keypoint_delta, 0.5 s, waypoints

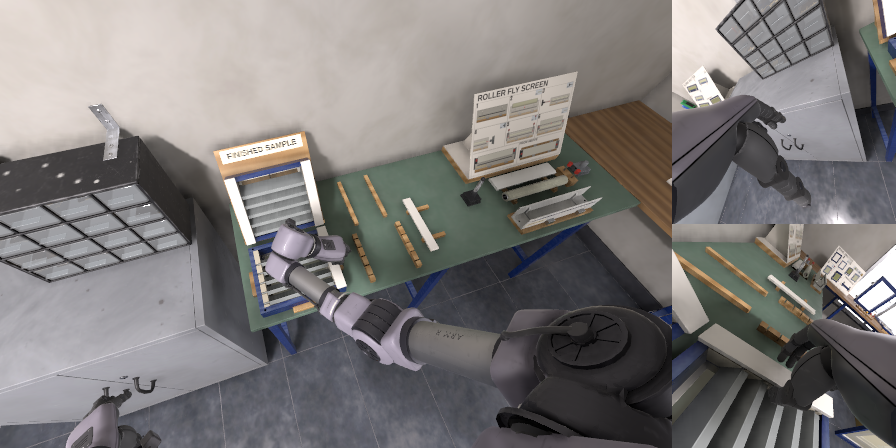R -13 833 403, 2 100 3, 95 -3 30, 38, tips 15 20 124, 23 73 125, 5 73 125, -11 41 64, -27 38 57. L -378 670 -27, 0 100 0, 74 0 -67, 96, tips 15 12 123, 26 -105 124, 5 -106 125, -16 -106 122, -40 -102 103. Base. Head -48 58. Camera 887, 0 85 53, 100 0 0

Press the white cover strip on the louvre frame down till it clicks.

R511484509507501499498500496t500500500i500500500m500500500r500500502l500499502 L500500500 B500500500 E501500
